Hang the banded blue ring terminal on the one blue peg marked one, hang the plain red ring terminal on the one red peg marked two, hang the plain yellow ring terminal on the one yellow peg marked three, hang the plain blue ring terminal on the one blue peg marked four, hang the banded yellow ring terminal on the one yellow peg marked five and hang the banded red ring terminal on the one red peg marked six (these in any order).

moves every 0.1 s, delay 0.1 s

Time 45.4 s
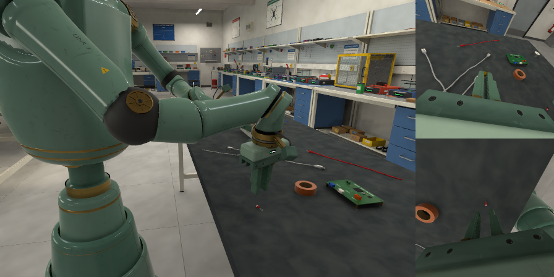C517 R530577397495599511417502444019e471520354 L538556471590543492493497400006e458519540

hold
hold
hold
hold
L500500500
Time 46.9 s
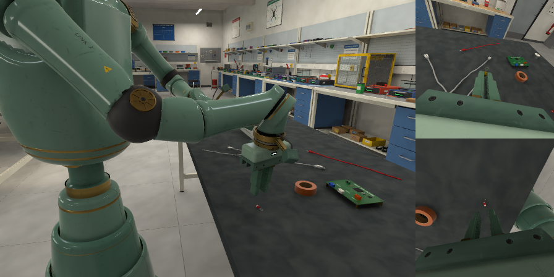C517 R530578397493599511416500445019e471519355 L539555472591540492492499400006e457518540

R498510501500501500500
R497515501
R497517501500502500500
R498516501
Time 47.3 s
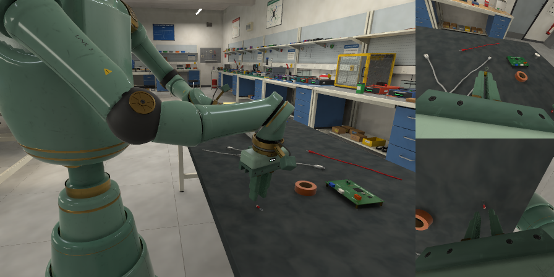C517 R529582397493599511416500446019e470520356 L539555472591541493492499400006e457518540

R499513501
R499508500
R499505499
R500502499
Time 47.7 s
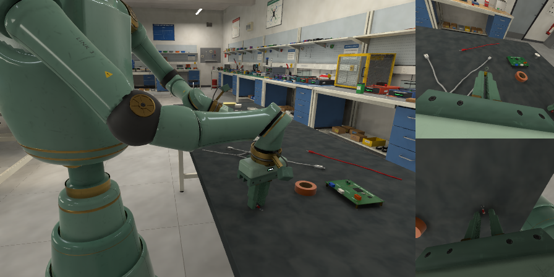C517 R529587398493599512415500447019e470522358 L539555472591540492492499400006e457518540

hold
hold
R500500500500500500480
hold
hold
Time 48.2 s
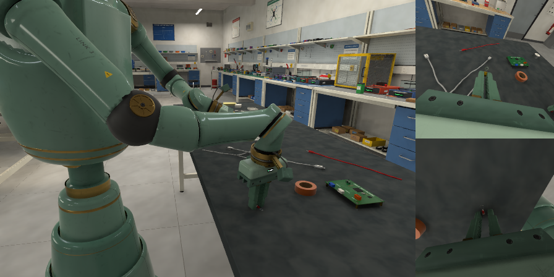C517 R529588397493599511415500447004e470522358 L539555472591540492492499400006e457518540

hold
R500498500
R500494500
R500488500
R500483500
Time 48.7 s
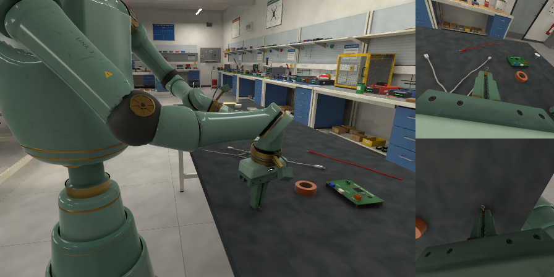C517 R529587397493599511415500447004e470522357 L539555472591540492492499400006e457518540

R500481499500497496500
R502482499499492488500
R504481495496485478500
R505477490492479469500
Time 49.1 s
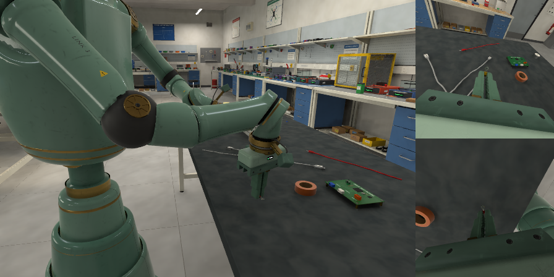C517 R530580397500599511418506443004e468522353 L539555472591540492492499400006e457518540

R504473485488476463500
R503472482484475461500
R503473479480476461500
R502473477477479462500
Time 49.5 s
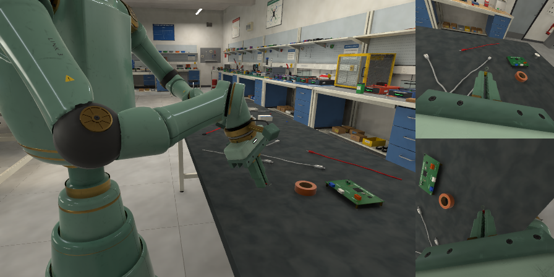C517 R532569392545589503450528418004e457524337 L539555472591540492492499400006e457518540

R501475477475483465500
R500477479475486468500
R500481483479490475500
R499487489485494483500
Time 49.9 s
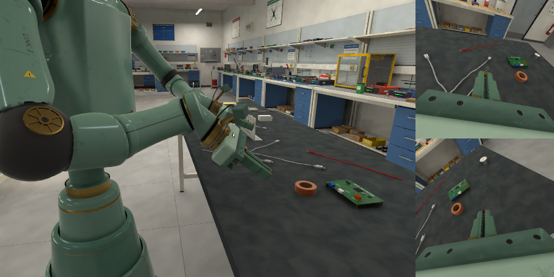C517 R532558383583556495486513402004e447522325 L539555472591540492492499400006e457518540

R500493494491497490500
hold
hold
hold
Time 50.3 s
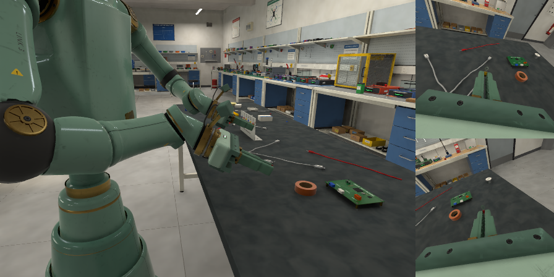C517 R532555380591541494493500400004e444521322 L539555472591540493492499400006e457518540

B500501501
B500507503
B500516507
L500500502500500500500 B500524512
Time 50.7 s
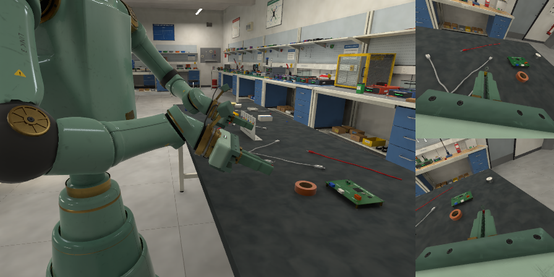C517 R532555382591541494493501400004e445521323 L538555474591540493493499400006e457518542

B500532516
R499499501 B500539519
B500545522
B499550525
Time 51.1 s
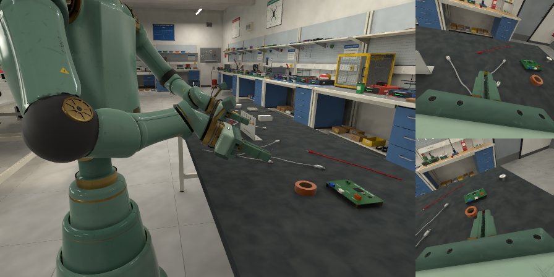C517 R535555402591541499498500400004e450521338 L537555495591541498498499400006e453518556

B499554527
B499557528
B499558528
B499559528
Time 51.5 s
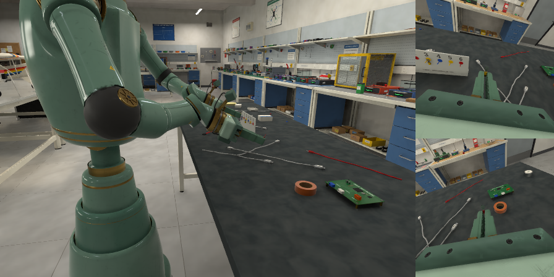C517 R538555435591541506506500400004e458521363 L533555528591541505506499400006e445518581

B500557528
B500554527
B499550525
B499545522
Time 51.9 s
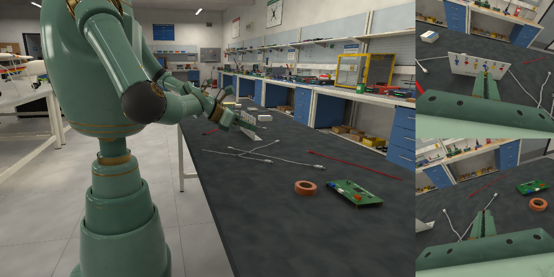C517 R539555469590541513514500401004e465521392 L526556561591541512514499401006e433518608

B500540519
B500533516
B500525512
B500516508
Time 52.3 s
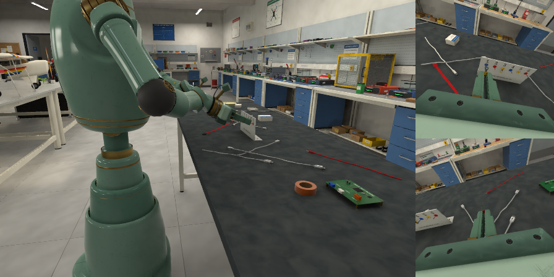C517 R537555492590541517519500402004e468521412 L520556583590541517519499402006e424518626

B500508504
hold
hold
hold
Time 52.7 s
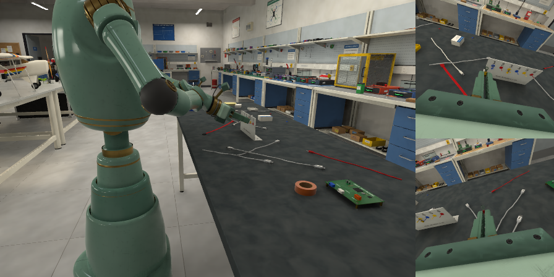C517 R537555496589541519520500402004e468521417 L518555587590541518520499402006e421518630

hold
L501502494
L504504486
L507509473
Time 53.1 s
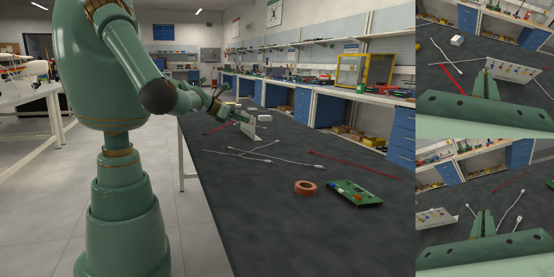C517 R537555496589541518520500402004e468521417 L519556585590541518520499402006e422519630

L509513463
L511515457
L512515455
L512515454
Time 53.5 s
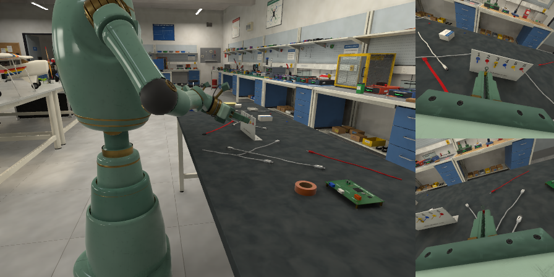C517 R537555496589541518520500402004e468521417 L523561570590540518520499402006e428526618

L512515456
L514515462500500500500
L518513469
L522510481
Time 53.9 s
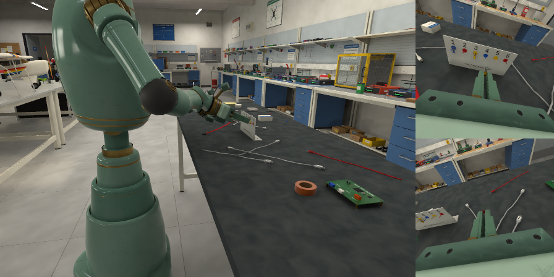C517 R537555496589541518520500402004e468521417 L529568552590540518520500402006e435533601

L524508491
L522506499
L517504502500500501500e514492496
L511501503
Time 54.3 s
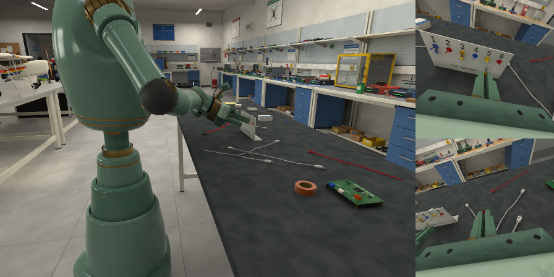C517 R537555496589541519520500402004e468521417 L538571549590540518520500402006e442532593

L506501502
L503500501
hold
hold
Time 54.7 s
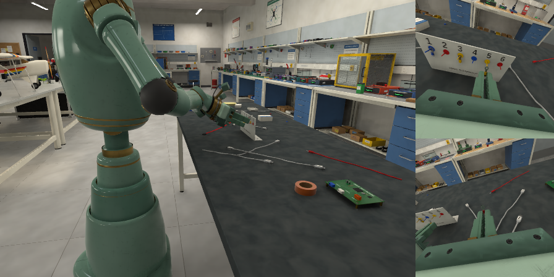C517 R537555496589541519520500402004e468521417 L541572549589541518520500402006e445530592

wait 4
L501501501
L503502501
L503501500
L503501501
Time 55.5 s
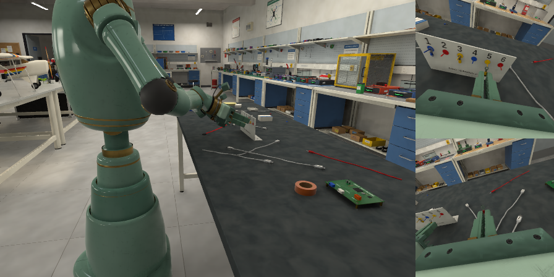C517 R537555496589541519520500402004e468521417 L542572549589541518520500402006e445530592

L504500501
L505500501
L506501501
L507501501
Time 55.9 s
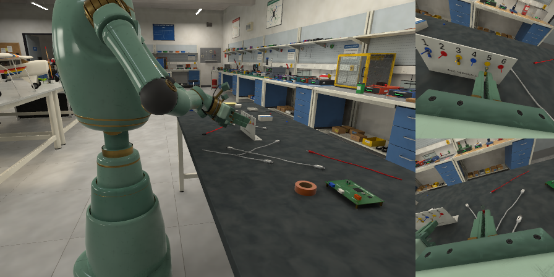C517 R537555496589541519520500402004e468521417 L544572550589541518520500402006e447529591

L507501501
L505501502
L503500501
hold
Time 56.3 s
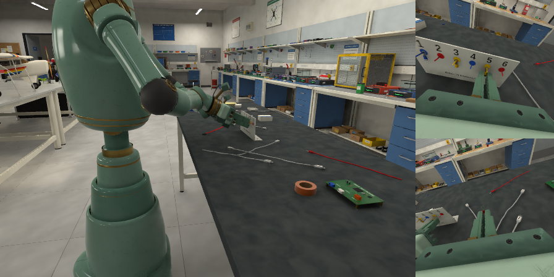C517 R537555496589541519520500402004e468521417 L546573550589541518520500402006e448528590

hold
hold
L499499500500500500514
L499499500500500500513
hold
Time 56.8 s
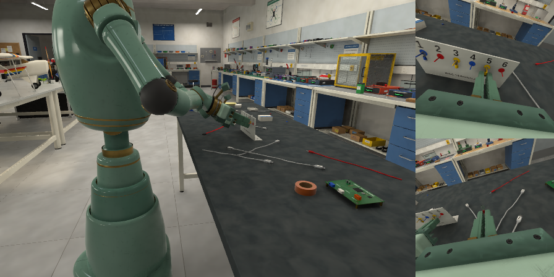C517 R537555496589541519520500402004e468521417 L546573550589541518520500402018e448528590

L500500500
L497499500
L492496498
L485493497
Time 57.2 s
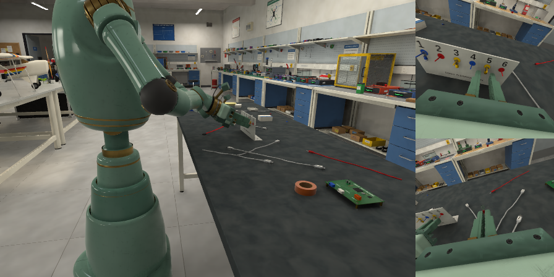C517 R537555496589541519520500402004e468521417 L545573550589541518520500402019e448528590

L479490496
R499501504 L471486501
R497503510 L463480511
R495506521 L463479526
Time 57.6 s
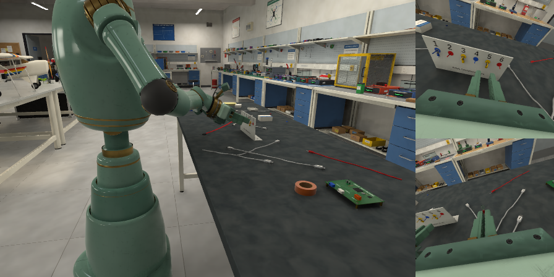C517 R537555497589541519520500402004e468521417 L536568550589541518520500402019e443531594

R493511534 L471480541
R491515544 L480483550
R490516548 L483484553
R489516549 L484485551e480478545
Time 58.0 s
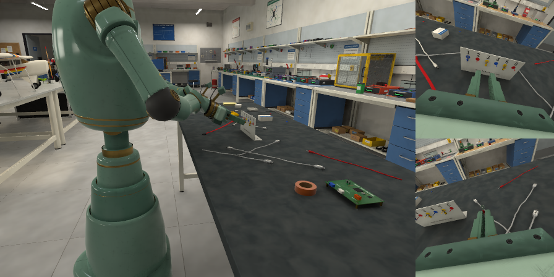C517 R534560512590541518520500402004e468528429 L524560567589541518520500402019e431529611

R489515549 L486486545e482477539
R493515546 L489489536e485480529
R498514541 L493493524
R506512533 L496496513
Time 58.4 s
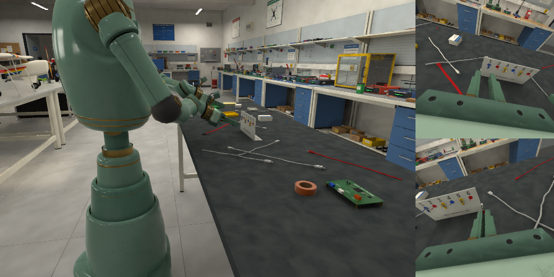C517 R530567531590540518520500402004e467534449 L519555584589541518520500402019e423521627

R514510524500500501500
R519507515
R519505508
R515503503
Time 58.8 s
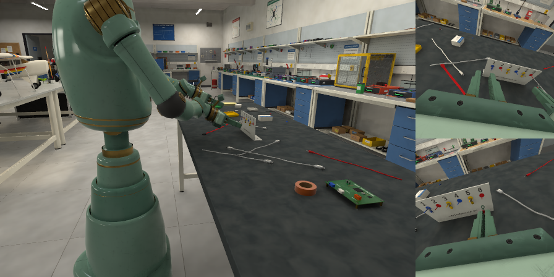C517 R536571541590541518520500402004e469533462 L518554586589541518520500402019e422519630

R510502502
R505500501
R502500500
hold
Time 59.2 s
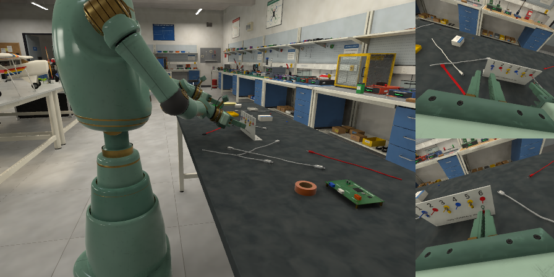C517 R540572542589541518520500402004e472531464 L518555586589541519520500402019e422519630

hold
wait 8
R502500501
R505501502
R507501502
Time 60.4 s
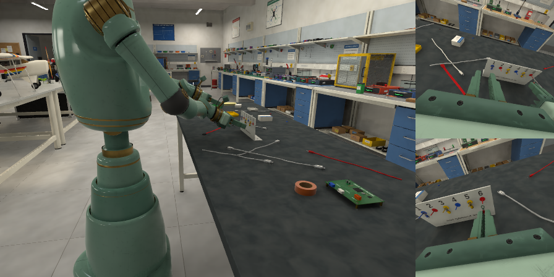C517 R541572542589541518520500402004e472531464 L518554586589541519520500402019e422519630

R507501501
R506500501
R505500501
R505501501
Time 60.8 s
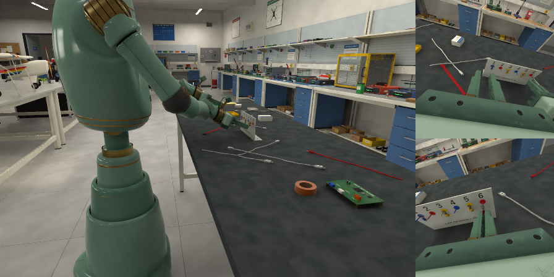C517 R544572543589541518520500402004e473530466 L518554586589541519520500402019e422519630

R507501501
R507501501
R506500501
hold
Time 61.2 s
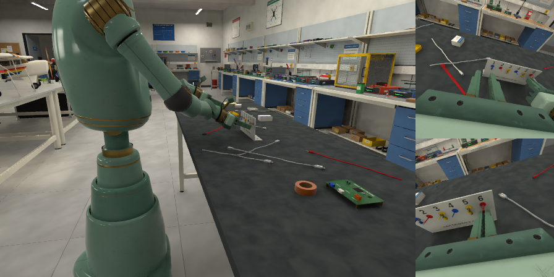C517 R546573543589541518520500402004e474529468 L518555586589541519520500402019e422519630

hold
hold
R500500500500500500515
hold
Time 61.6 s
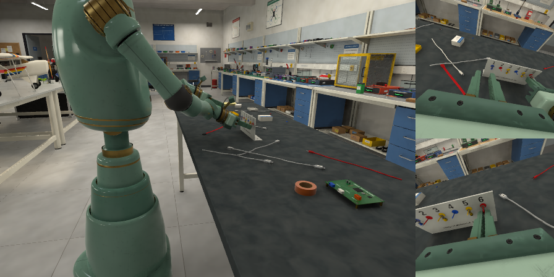C517 R547573543589541518520500402006e474528468 L518554586589541519520500402019e422519630

hold
hold
R496498499
R491496498
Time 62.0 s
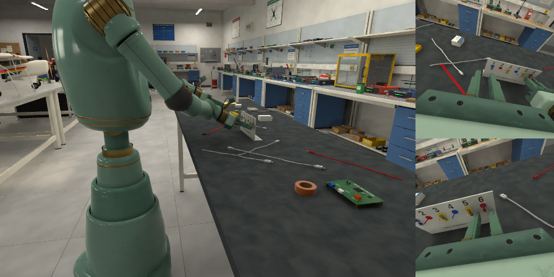C517 R547573543589541518520500402019e474528468 L518554586589541519520500402019e422519630

R485493497
R480490495e495505486
R474486486
R471480473
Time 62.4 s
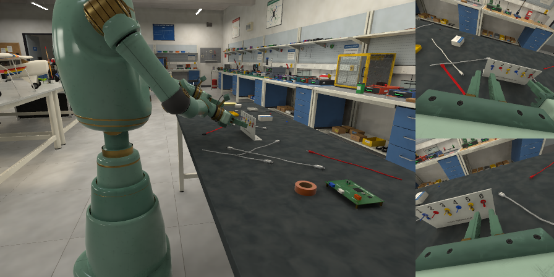C517 R540570542589541518520500402019e473530464 L518554586589541519520500402019e422519630

R478479459
R493481449
R504483444500500499500
R508484442
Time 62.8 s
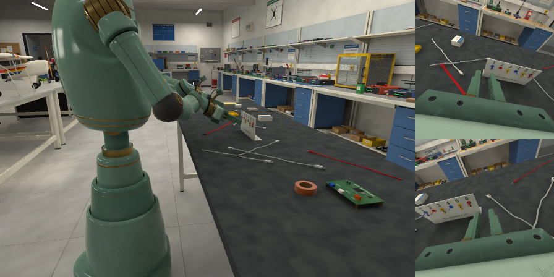C517 R533562524589541519520500402019e469532446 L518554586589541518520500402019e422518630

R508485444
R507487450e500478452
R505489461
R504493474500500500500
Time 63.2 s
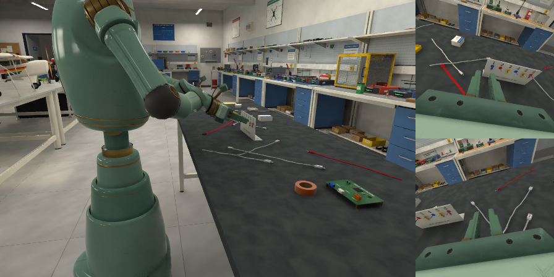C517 R536556502589541519521500402019e469525424 L518554586589541518520500402019e422518630

R502496486
hold
hold
R500500500
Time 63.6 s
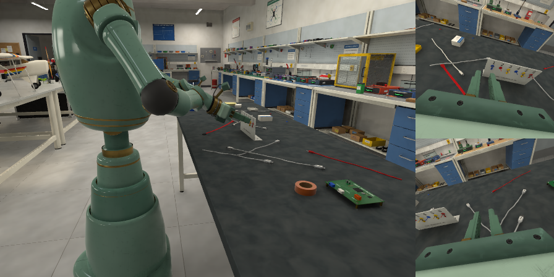C517 R537555497589541519521500402019e469521418 L518554586589541519520500402019e422518630

hold
B500501500
B500503500
B500506500
B500509500
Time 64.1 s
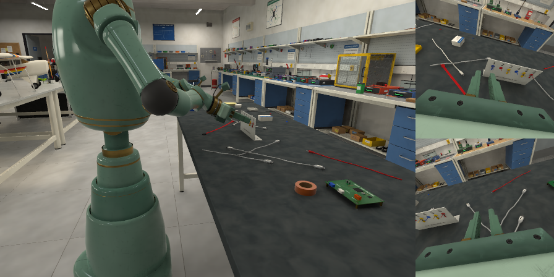C517 R537555498589541519521500402019e468521418 L518554587589541519520500402019e421518630

B499512500
B499515500
R499499500 B499518500
B499521500
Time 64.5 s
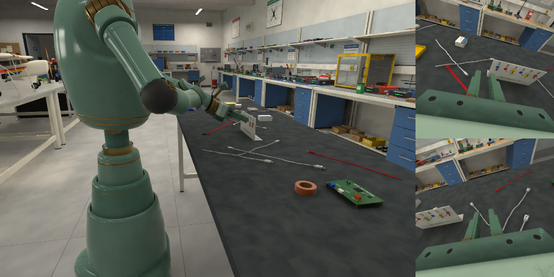C517 R535555503589541519521500402019e467521423 L516554592589541519520500402019e420518635

B499524500
B499527500
B499530500
B498533500
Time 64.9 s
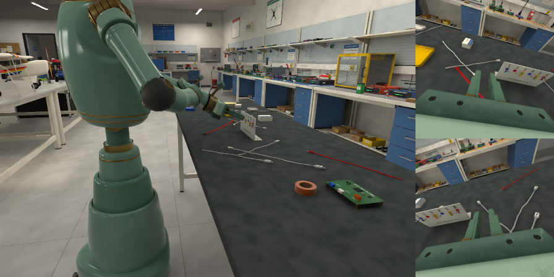C517 R533555513589541519521500402019e465521432 L514554602589541519520500402019e418518644

B498536500
B498538499
B498540499
B498543500
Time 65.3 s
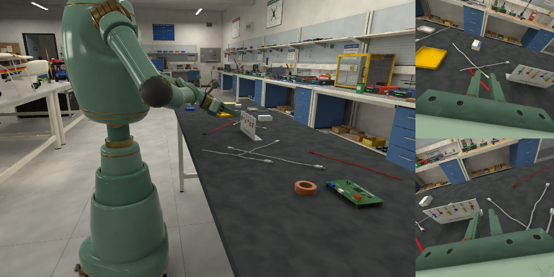C517 R529555528589541519520500402019e461521446 L510554617589541518520500402019e414518658

B498545500
B498547500
B498549500
B498551500
